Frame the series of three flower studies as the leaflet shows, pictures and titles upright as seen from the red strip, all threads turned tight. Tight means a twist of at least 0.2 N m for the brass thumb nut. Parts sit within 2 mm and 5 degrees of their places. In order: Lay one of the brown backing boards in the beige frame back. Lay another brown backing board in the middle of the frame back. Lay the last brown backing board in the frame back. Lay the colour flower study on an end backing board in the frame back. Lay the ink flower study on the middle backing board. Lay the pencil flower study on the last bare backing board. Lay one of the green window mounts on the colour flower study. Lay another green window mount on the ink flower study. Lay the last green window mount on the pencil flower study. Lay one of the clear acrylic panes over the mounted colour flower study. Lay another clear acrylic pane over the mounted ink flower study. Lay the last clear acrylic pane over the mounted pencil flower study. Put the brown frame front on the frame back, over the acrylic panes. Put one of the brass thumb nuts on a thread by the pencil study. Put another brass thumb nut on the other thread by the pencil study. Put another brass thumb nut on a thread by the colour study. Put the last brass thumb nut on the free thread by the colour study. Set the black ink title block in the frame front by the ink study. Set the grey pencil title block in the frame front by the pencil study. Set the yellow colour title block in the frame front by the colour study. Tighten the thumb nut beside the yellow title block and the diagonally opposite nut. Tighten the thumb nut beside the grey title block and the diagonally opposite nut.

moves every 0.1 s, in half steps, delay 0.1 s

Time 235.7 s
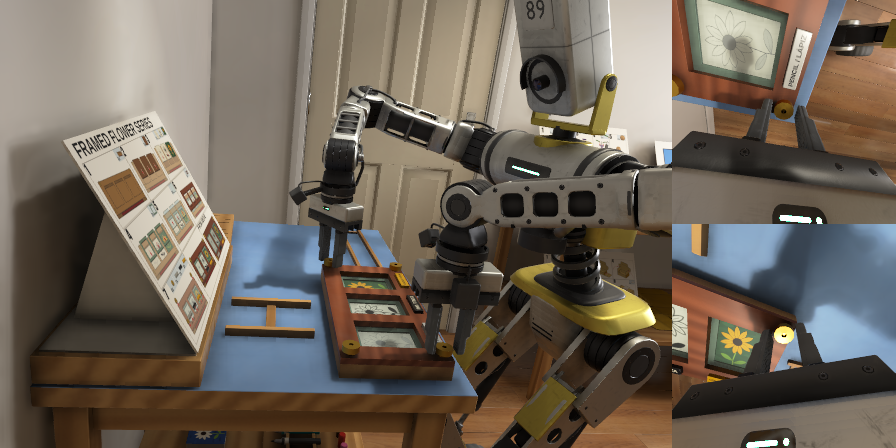C516 R505590485500600500426500567032e516515554 L547590409500600500597500523032e603517367

R500500500500380500500e499506503 L500500500500378500500
R500500500500380500500 L501500502500380500500
R500500500500378500500 L500500500500378500500e499490503
R500500500500378500500 L500500500500378500500
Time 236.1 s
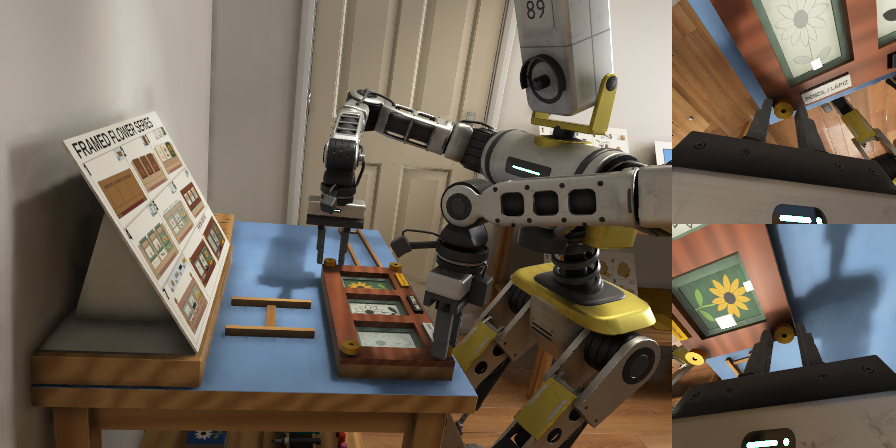C516 R505590485500600501403500474032e515518554 L547590409501600500533500594032e602515367

R500500500500378500500 L498498501498378501500
R500500500500378500500 L500500500500378500500e501492502
R500500500499378498500 L500500500500378500500
R500500500500378500500e500502500 L500500500500378500500
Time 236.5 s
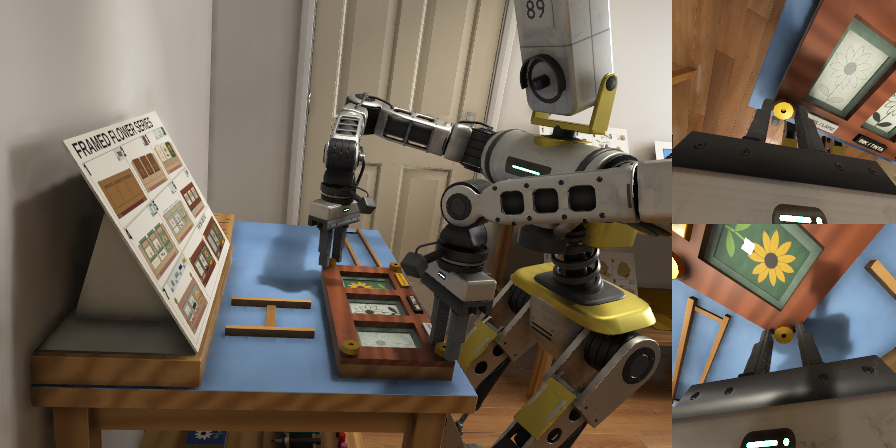C516 R505590485500600500460500408032e515520555 L547590409500600500447500585032e602514368

R500500500500378500500 L500500500500378500500
R500498500500378500500 L500500500500378500500e497488505
R500500500500378500500 L500500500500380500500
R500500500500384500500 L500498500500384500500
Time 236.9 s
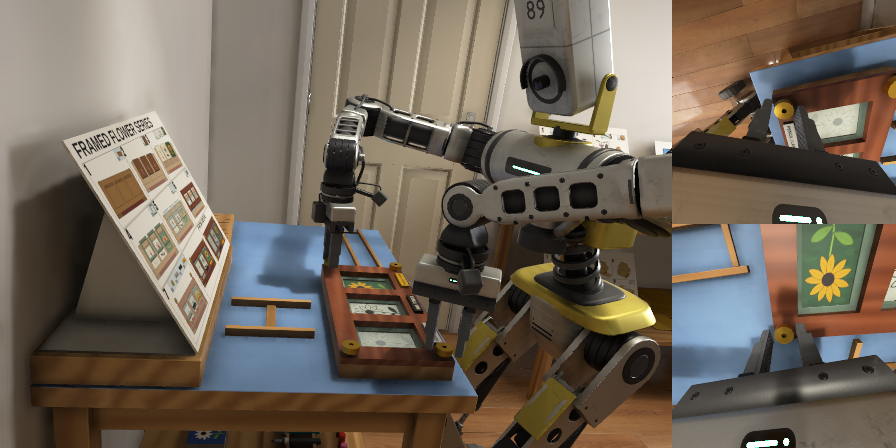C516 R505590485500600500536500407032e515521556 L547590409500600500403500523032e602513368

R500500500500414500500 L502500499499412498500
R500500500500446500485 L500500500499446498485
R500500500500474500500 L498500501500476500500
hold
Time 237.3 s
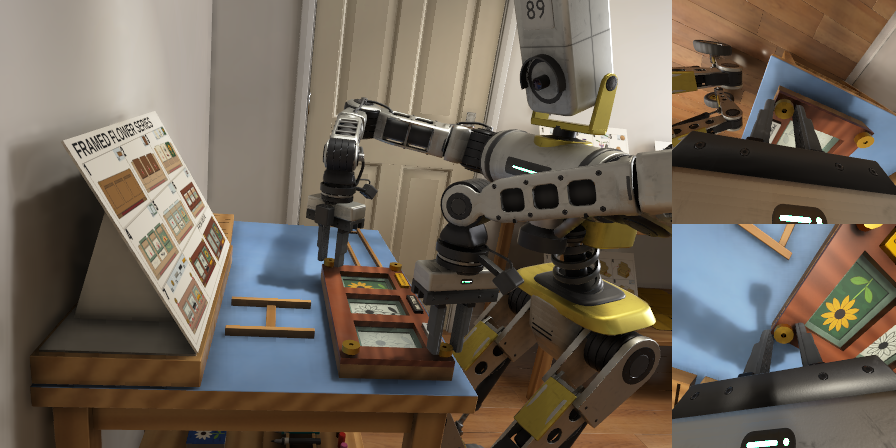C516 R505590485500600500581500441032e515523556 L547590409500600500406500467023e602512369

L500500500
hold
L500500500500500500492
hold
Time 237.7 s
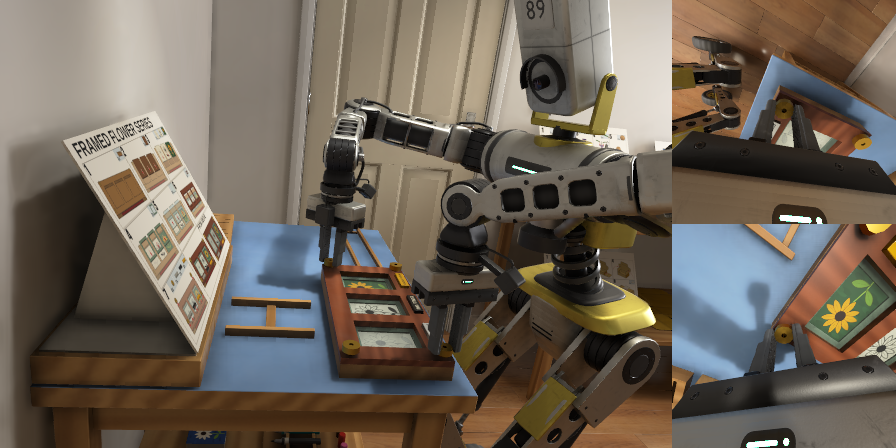C516 R505590485500600500581500441023e515523556 L547590409500600500406500467023e602512368

hold
R500500500500508500492 L500500500500508500500
R500500500500548500500e501490496 L500500500500548500500e500498500
R500500500500590500500 L500500500500590500500
R500500500500610500500 L500500500500610500500
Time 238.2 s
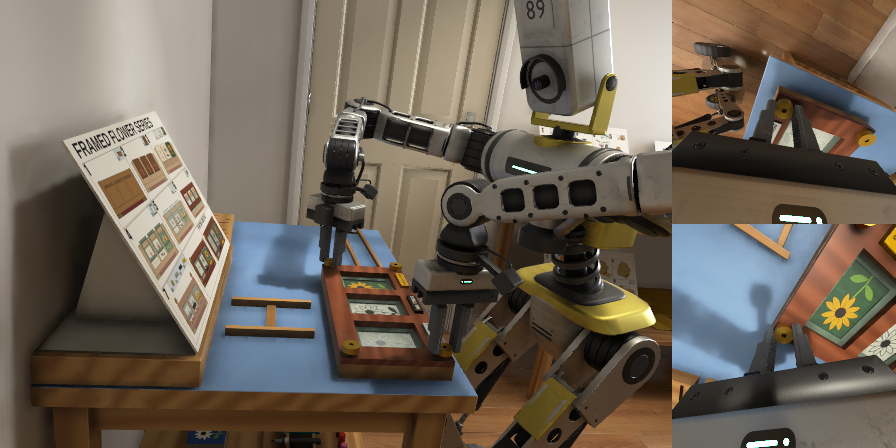C516 R505590485500600500572500430023e515522556 L547590409500600500402500480023e602512368

R500500500500614500500 L500500500500614500500e501506497
R500500500500616500500 L500500500500616500500
R500500500500616500500e501490497 L500500500500616500500
R500500500500616500500 L500500500500614500500
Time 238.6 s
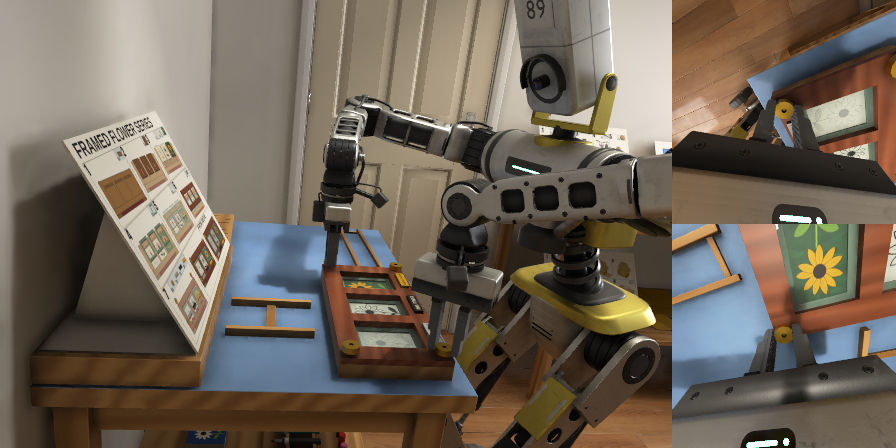C516 R505590485500600500498500400023e515521555 L547590409500600500419500559023e602513368

R500500500500614500500 L498500501500614500500e501504497
R500500500500614500500 L498500501500616500500
R500500500500616500500e501490497 L498500501500616500500
R500500500500616500500 L498500501502616499500
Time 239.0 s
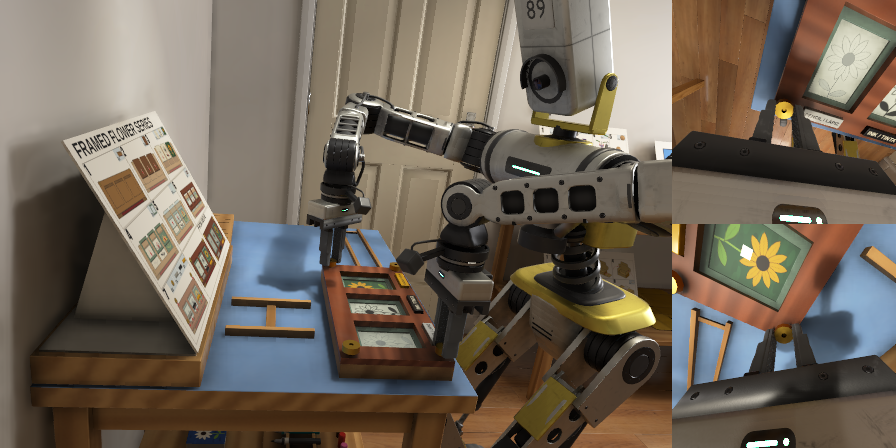C516 R505590485500600500424500435023e515519555 L547590409500600500490500599023e602515367

R500500500500616500500 L498500501502616499500e500500500
R500500500500616500500 L498500501503614501500
R500500500500614500500e503484495 L499500503501614502500
R500500500500614500500 L499500503500616500500
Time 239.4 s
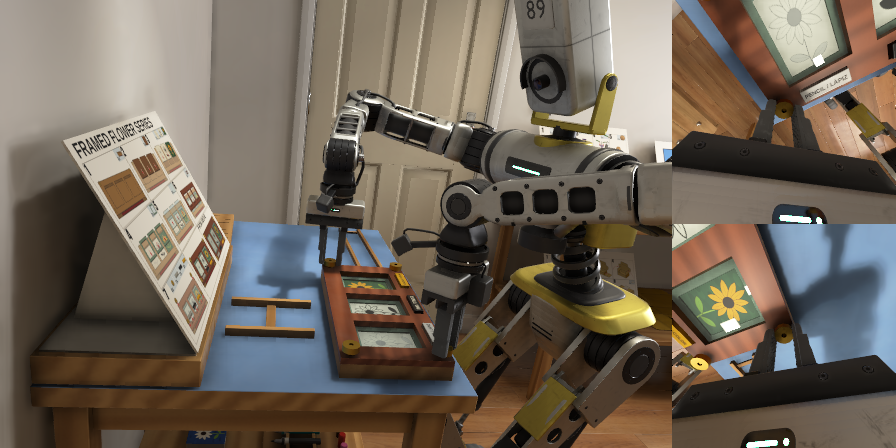C516 R505590485500600500401500515023e516518554 L547590409500600500568500574023e602515367

R500500500500616500500 L499500503500616500500
R500500500500616500500 L499500503502616499500e503504497
R500500500500616500500 L499500503502616499500
R500500500500614500500 L501500502502616499500
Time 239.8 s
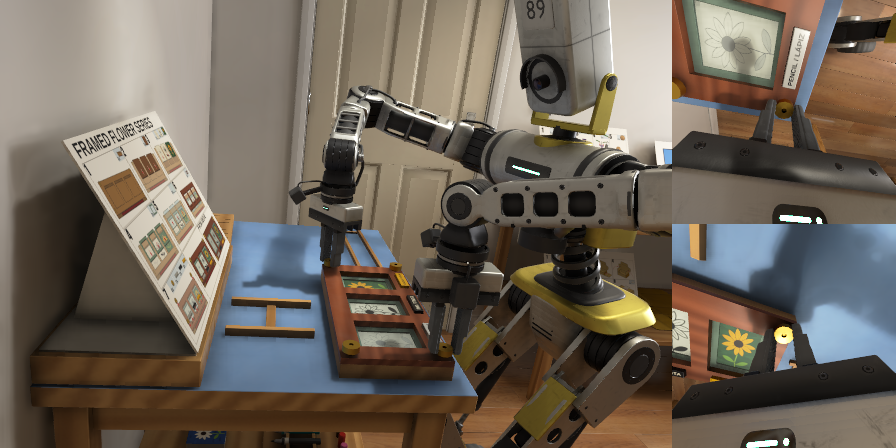C516 R505590485500600500445500584023e516515554 L547590409500600499600500498023e603517367

R502500499500614500500e503484495 L501500502500616500500e500502500
R502500499500616500500 L501500502500614500500
R502500499500616500500 L501500502500614500500
R502500499500616500500 L501500502500616500500
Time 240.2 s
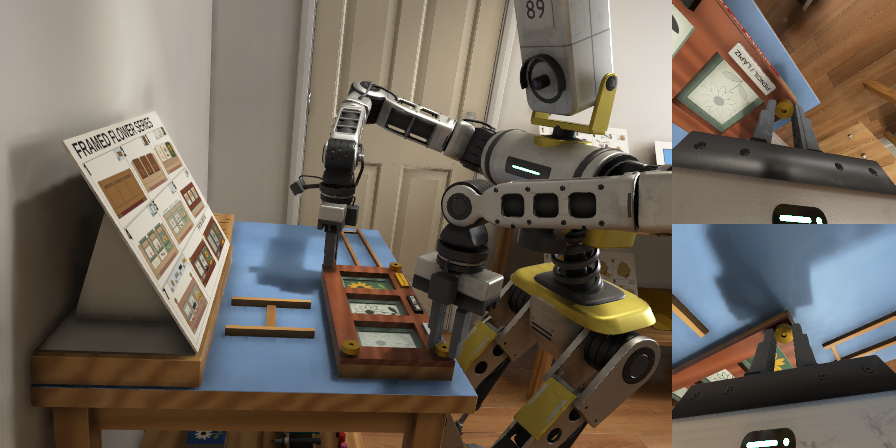C516 R505590485500600500526500597023e517512553 L547590409500600500565500424023e603518366

R502500499500614500500 L501500502500616500500e500502500
R502500499500614500500e504484492 L501500502499616498500
R502500499500608500500 L501500502499608498500
R500500500500568500500 L501500502500568500500
